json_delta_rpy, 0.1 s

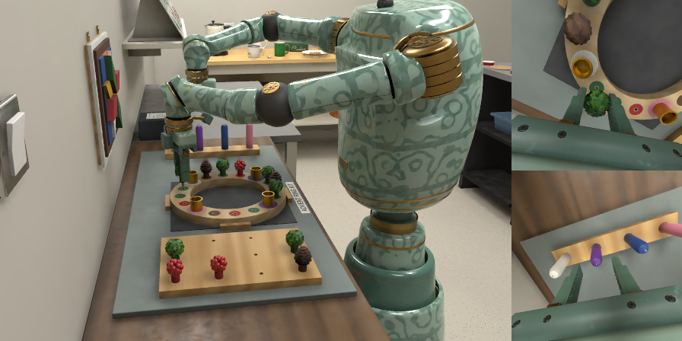R 502 -374 136, 0 0 -100, -100 8 0, 48. L 564 -57 77, 0 0 -100, -32 95 0, 34. Base. Camera 564 1165 557, -14 -92 -36, -99 16 0

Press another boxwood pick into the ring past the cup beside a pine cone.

{"left": {"position": {"x": 0.2, "y": -0.1, "z": -6.1}, "rotation": {"roll": 0.0, "pitch": -0.2, "yaw": -0.2}, "grip": 0.00}}
